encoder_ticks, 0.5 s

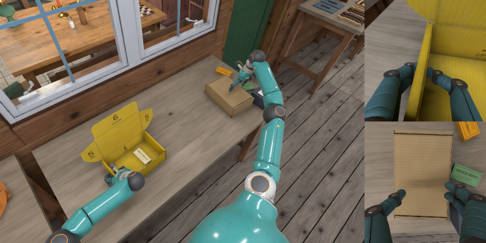R joints 113 95 -61 38 -88 93 -115, 551 -682 139, 26 -2 -97, -5 -100 1, 79, tips 0 -49 145, 12 47 147, -12 47 146. L joints 124 59 -88 118 -134 86 11, 613 117 26, 71 14 -69, 15 -99 -4, 4, tips 0 9 143, 12 -12 146, -12 -13 146. Torso joints 270. Base. Camera 93 219 1006, 43 -45 -79, -68 -73 4
3336,3125,1354,2482,1052,3109,741,79,0,-49,145,12,47,147,-12,47,146,3454,2714,1045,3392,523,3032,2175,4,0,9,143,12,-12,146,-12,-13,146,270,0,0,2048

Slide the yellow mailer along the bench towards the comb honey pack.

3335,3127,1354,2486,1053,3109,743,79,0,-48,145,12,47,146,-12,47,146,3453,2715,1044,3395,518,3033,2179,0,0,-1,138,12,-3,143,-12,1,140,270,0,-81,2091
